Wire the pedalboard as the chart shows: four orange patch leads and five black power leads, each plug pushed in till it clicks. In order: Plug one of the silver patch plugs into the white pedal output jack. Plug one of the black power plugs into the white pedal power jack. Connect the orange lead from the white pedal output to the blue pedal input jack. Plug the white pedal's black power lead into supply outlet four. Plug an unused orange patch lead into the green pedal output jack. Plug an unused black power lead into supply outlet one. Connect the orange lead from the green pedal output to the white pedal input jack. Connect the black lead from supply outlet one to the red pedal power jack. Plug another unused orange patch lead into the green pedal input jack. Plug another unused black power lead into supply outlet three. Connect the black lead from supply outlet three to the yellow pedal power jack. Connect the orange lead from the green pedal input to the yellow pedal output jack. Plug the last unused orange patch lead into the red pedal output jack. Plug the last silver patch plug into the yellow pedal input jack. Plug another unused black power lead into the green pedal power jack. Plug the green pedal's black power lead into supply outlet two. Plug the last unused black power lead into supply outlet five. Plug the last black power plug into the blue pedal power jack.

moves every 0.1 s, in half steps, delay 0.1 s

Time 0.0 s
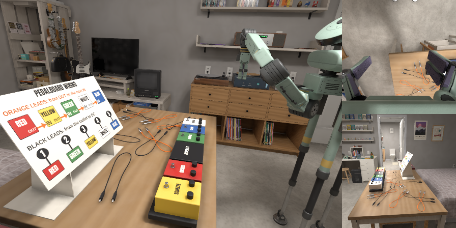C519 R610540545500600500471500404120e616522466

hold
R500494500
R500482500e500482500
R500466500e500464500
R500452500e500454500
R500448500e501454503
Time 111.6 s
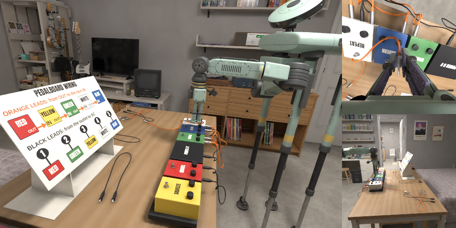C519 R534578457500600500505500400012e622522435

R546500449498512499500
R548500450498512499500
R546500449500512500500
R546500449501512498500e549506499
R546500449501512498500e550504501
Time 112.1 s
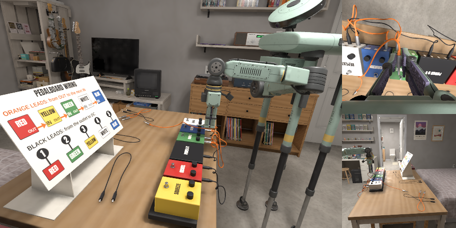C519 R547578443500600500493500400012e637525433

R545500451498512499500e547506502
R541506455498510499500e541512502
R534514461500508500500e530512501
R519528474500506500500
R505542485498504499500
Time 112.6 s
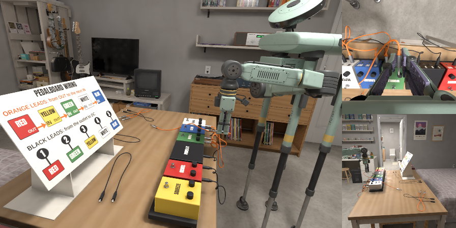C519 R558579431500600500483500401012e648527433

R494554495
R487558500
R485556504500500500500e486524493
R485550504e489518495
R490536502
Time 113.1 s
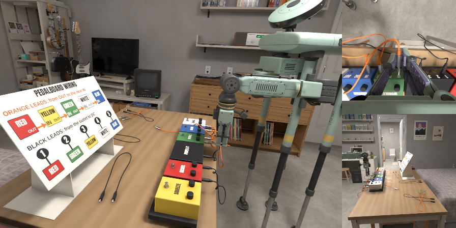C519 R557593429501600500482500402012e647534432

R493522501
R497510501
R500504500
hold
hold
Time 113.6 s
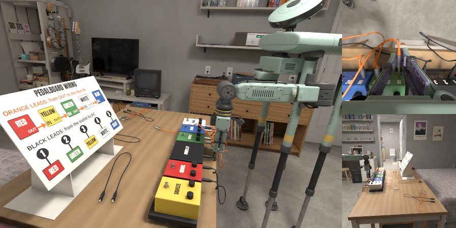C519 R555599430500600499482500402012e646537431

R497498501
R493498501
R488498501
R486500502
R480500504
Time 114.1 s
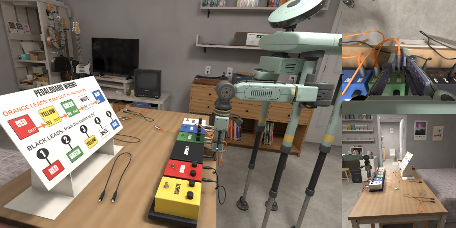C519 R554599430500600500482500402012e644537431

R476500504
R473498505
R473500505
R468500507
R466498506
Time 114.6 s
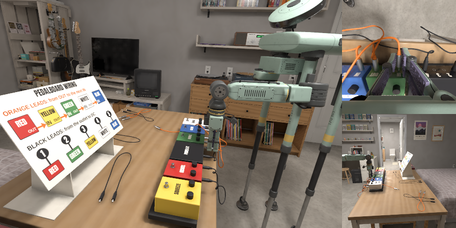C519 R549599431502600500482500402012e638537430

R469498505
Re496498500
hold
hold
R493498501
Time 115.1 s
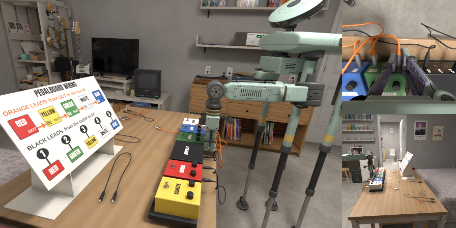C519 R546599431502600499482500402012e635537430

R498498499500500504510
R500498500500500504506
hold
hold
R500498500
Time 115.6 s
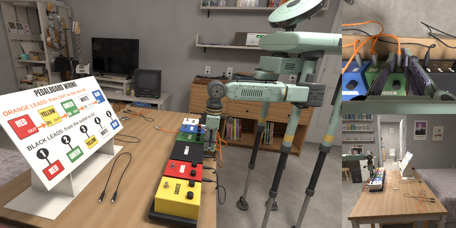C519 R546599431500600499482500402019e636537430

R502490501
R504478500
R508456497e509476504
R512436497502500501522e514464507
R514426498501500503500e518462509
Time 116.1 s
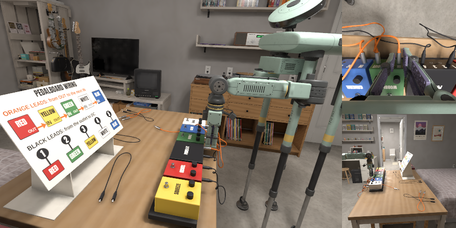C519 R547592431500600499482499402019e637535431

R515428496e518468509
R512442497501500503500e514476507
R507464499
R504482500
hold
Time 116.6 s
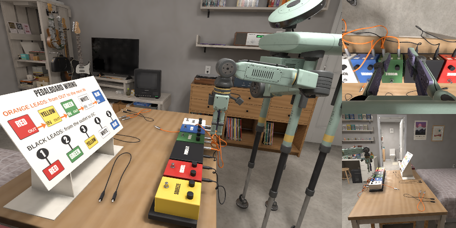C519 R550577431498600500482500402040e641527433

R501500498
hold
hold
hold
B501502500
B506507500
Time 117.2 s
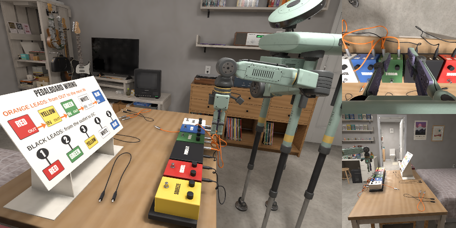C519 R551577430498600500482500402041e641527433

B512514500
B519521500
R498502499 B525527499
B531532499
B534537500
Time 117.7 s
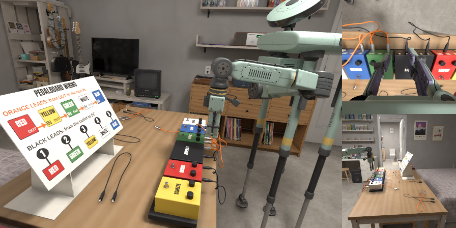C519 R542577420498600500482500402041e635527424

B536539500
B537540500
B537540500
B536539500
B533536499
